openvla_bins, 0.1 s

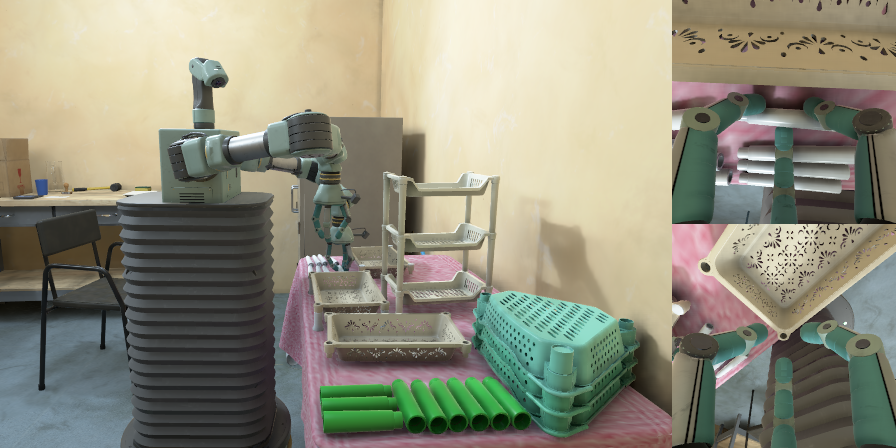R -18 32 1364, -1 98 20, -93 6 -37, 35, tips 0 -26 146, 22 13 146, -22 13 146. L 15 152 1662, -1 98 18, 65 14 -75, 31, tips 0 29 147, 27 -12 147, -10 -6 145. Base. Camera 459, 1 -98 -17

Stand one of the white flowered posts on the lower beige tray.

131 128 128 150 126 135 64 128 128 128 128 128 128 128 128 128 126 123 118 119 127 126 30 128 128 128 128 128 128 128 128 128 128 128 128
